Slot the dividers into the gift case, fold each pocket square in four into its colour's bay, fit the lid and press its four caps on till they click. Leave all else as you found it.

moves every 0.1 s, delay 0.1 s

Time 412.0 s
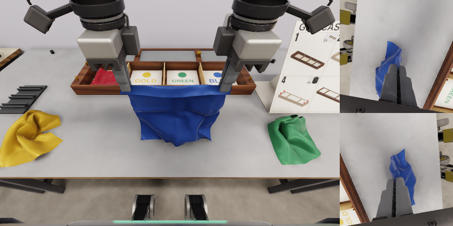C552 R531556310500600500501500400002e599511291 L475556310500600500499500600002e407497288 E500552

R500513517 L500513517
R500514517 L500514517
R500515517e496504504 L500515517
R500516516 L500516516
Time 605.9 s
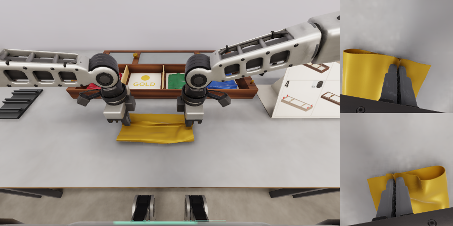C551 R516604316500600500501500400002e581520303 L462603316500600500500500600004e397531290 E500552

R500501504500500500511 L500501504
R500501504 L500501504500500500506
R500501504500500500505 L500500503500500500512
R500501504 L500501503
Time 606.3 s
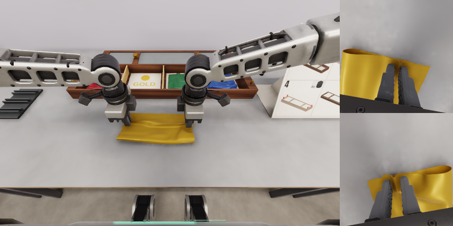C551 R516604317500600500501500400020e581521303 L462604317499600500500500600019e398531291 E500552

R500501503500500500506 L500501503500500500505
R500501503 L500500503
R500501503500500500505 L500501504500500499506
R499501503 L500501504
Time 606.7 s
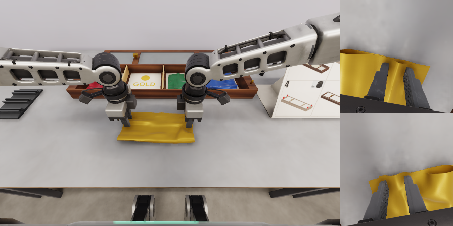C551 R516604318500600500501500400031e581521303 L462604319499600500500500600031e398531291 E500552

R499501503500500500506 L500500503500500500506
R500501504 L500501503
R500501503 L500501503
R500501502
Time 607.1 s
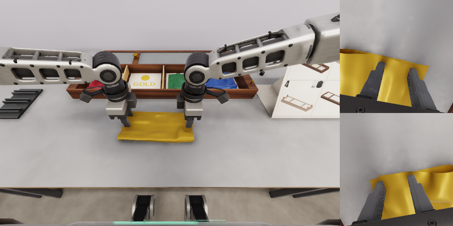C551 R516604320500600500500500400036e581521303 L462604320500600500500500600037e398531291 E500552

R500499501 L500499501
R500489500e502491498 L500488500
R500477500e501485497 L500477500
R500471500e502484496 L500472500
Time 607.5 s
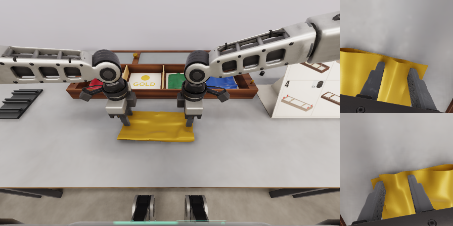C551 R516600320500600500501500400037e581518302 L462600320500600500500500600037e398529291 E500552

R500473500e502486496 L500474500
R500484500 L500484500
L500494500
hold
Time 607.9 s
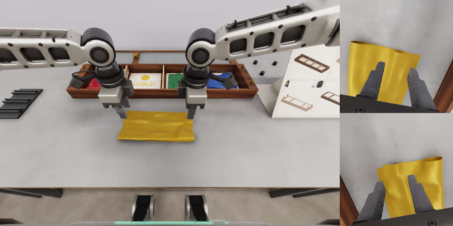C551 R516591320500600500500500400037e582514301 L462591320500600500500500600037e397525290 E500552

hold
R499500505500494500503 L502501493500493500503
R497499511500487501500 L503502486500487499500e497496497
R495500513500485501500 L504501484500485499500e496498497
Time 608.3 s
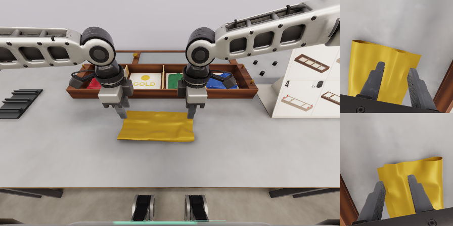C551 R516591322500600500507500400040e582515301 L462591318500600500493500600040e397525290 E500552

R495500512500485501500 L505500484500484499500e497501498
R493500511500484501500 L506500485500484499500e499501499
R492501510500484501500 L507501486500484499500e500499500
R491500510500484501500 L509500486501485499500
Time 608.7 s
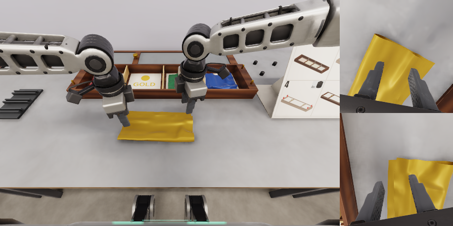C551 R513591327498600499531500405040e579516303 L465591311502600501469500595040e396524289 E500552

R491500509500484501500 L510500487501485499500
R490501508500485501500 L510501488500484499500
R490501507500485501500 L510501489500484499500
R489501506499484501500 L511501490500484499500
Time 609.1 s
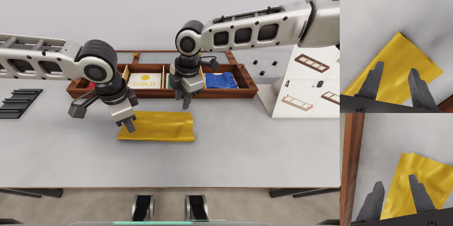C551 R509591331497600498552500415040e575519305 L469592306503600502447500585040e398525291 E500552

R488501505499484501500 L512501492501484499500
R488501504500484501500 L512502493501485499500
R489502503500485501500e488501503 L512502493501485499500
R488502502500485501500 L512502494501484499500
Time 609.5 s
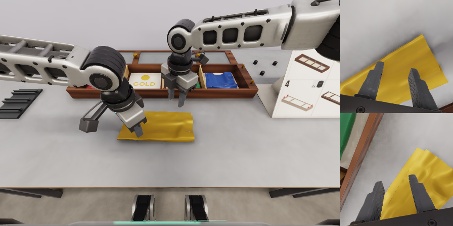C551 R504592332496600496572500430040e569521306 L474592302503600504428499570040e402525294 E500552

R488502501499484500500 L512502495500484499500
R488503500499484500500 L512502496500484499500
R488503499499485501500 L512502498501484499500
R488503498499485501500 L511503499501485499500
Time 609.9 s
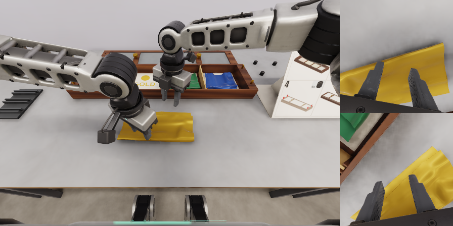C551 R499593333497600494586500450040e564523307 L480593300503600506413500550040e407527297 E500552

R488503497499484501500 L511504499501485499500e512500506
R489504496500484500500e489503501 L511504500501484500500
R490504495500484500500e489500501 L510503501501484500500
R490504495499485500500 L509504502501484499500
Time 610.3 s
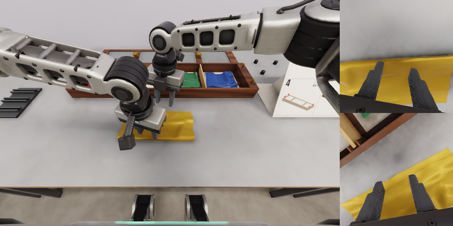C551 R493594331498600492596500472040e559525308 L485594300502600508404500528040e413526300 E500552

R491506494499485500500 L509506502501485499500
R491505493499484501500 L509505503501485500500
R492505492499485500500 L508505504501485500500
R496503496499491500500 L504503503501491500500
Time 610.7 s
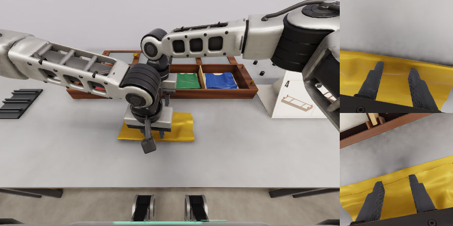C551 R489597328499599490600500496040e555528308 L488597301500600510400500505040e418529303 E500552

R498501499 L501501501
hold
hold
R500503499 L499504500
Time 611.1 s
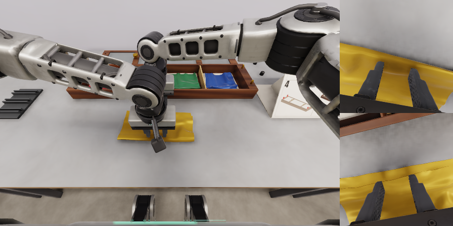C551 R489598328500599489600500501040e554528308 L489598302500599511400500499040e419529303 E500552

R501507498 L499508500
R501510498 L499509501
R500509498 L500508501
R500508499 L500507500
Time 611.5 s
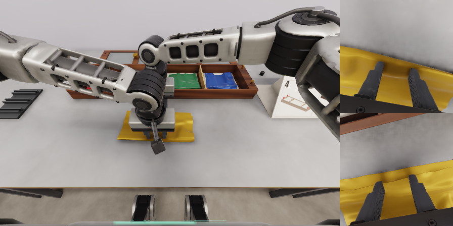C551 R489601327500599489600500501040e555530308 L489601302500599511400500500040e419531303 E500552

R500507500 L500507500
R500506500 L500507500
R500506500 L500506500
hold
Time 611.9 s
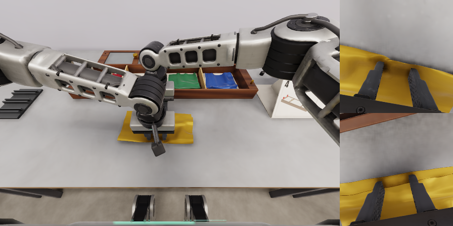C551 R489604327500599489600500501040e554532308 L489604302500599511400500500040e419533303 E500552

hold
R500501500500500500494 L500503500500500500494
hold
hold
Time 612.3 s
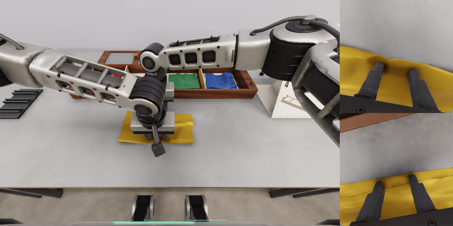C551 R489604327500599490600500501034e554532308 L489604302500599511400500500034e419533303 E500552

hold
R500501500500500500494 L499503500500500500494
hold
hold
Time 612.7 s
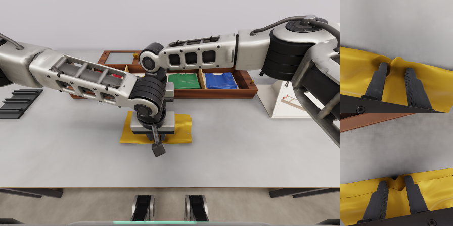C551 R489604327500599490600500501028e554532308 L489604302500599511400500500029e419533303 E500552

R501501500500500500495 L500503500500500501493
hold
hold
R500501500500500500494 L499503500499500500495
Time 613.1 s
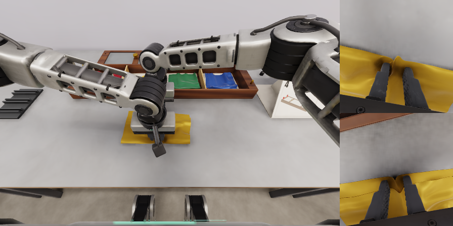C551 R489604327500600490600500501023e554531308 L489604302500599511400500500022e419533303 E500552

hold
hold
hold
R500501500499500500494 L499503500500500500493
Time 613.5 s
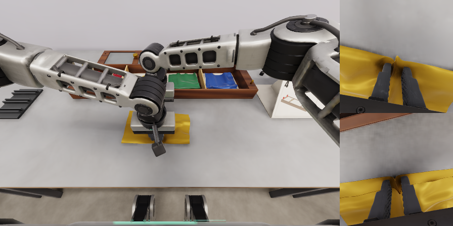C551 R489604327500600490600500501017e554531308 L489604302500599510400500500018e419533303 E500552

Re498497501
hold
hold
hold
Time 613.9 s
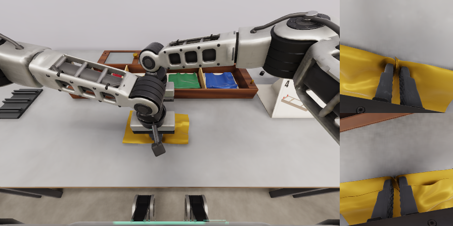C551 R489604327500599490600500501011e554530308 L489603302500599510400500500012e419533303 E500552

R500501500500500500497 L499503500500500500496
R500501501500500500497
R500502501500500500497
hold
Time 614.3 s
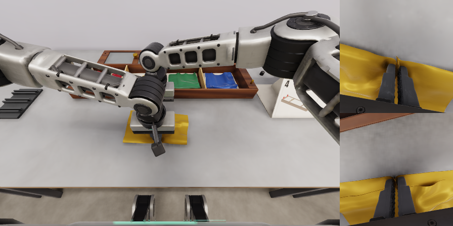C551 R489604327500599490600500501002e554530308 L489603302501599511400501500006e419533303 E500552

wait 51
R500500500 L499502500
L499501500
R500499501 L499500500500500501495
R500498501 L500499500
hold
hold
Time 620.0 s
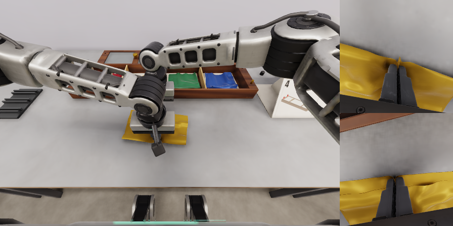C551 R489603327500599489600500501002e554530308 L489603302500599511400500500002e419532303 E500552

hold
R500494500 L500495500
R500489500 L500489500
R500487500 L500487499
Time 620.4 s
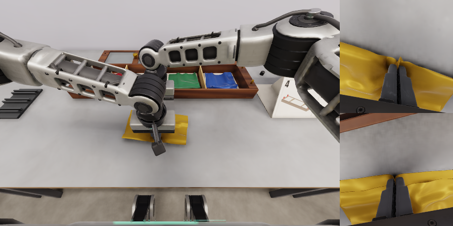C551 R489600327500599490600500501002e555529308 L489601302500599511400500500002e419531303 E500552

R500488500 L500488500
R500488500 L500488500
R500487500 L500487500
R500482500 L499482500
